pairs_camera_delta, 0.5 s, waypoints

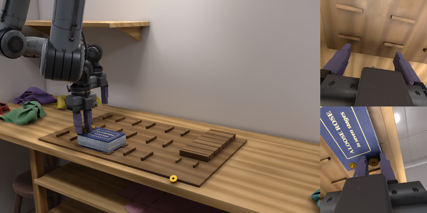R -266 76 1161, 0 96 26, -67 20 -71, 28. L -267 -12 1399, 0 96 27, -54 23 -81, 94. Base. Camera 452, 0 -96 -27

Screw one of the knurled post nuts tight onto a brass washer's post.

R: position x=+0 y=-1 z=+0 rotation rx=+0.4 ry=-37.6 rz=-10.4 | L: position x=+0 y=+0 z=+0 | base forward=+0 left=+0 turn_left=+0.0
